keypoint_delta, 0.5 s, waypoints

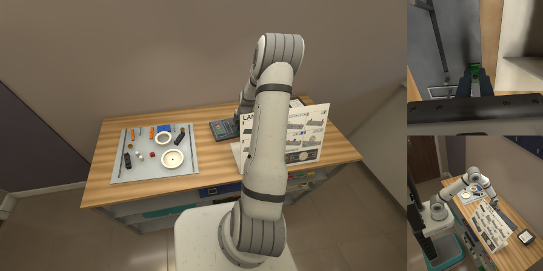R 201 717 606, 0 100 0, 27 0 -96, 13. Base. Head -9 52. Camera 763, 0 78 62, 100 0 0

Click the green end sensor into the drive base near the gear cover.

R500499499503500488497500512 B500500500 E499500
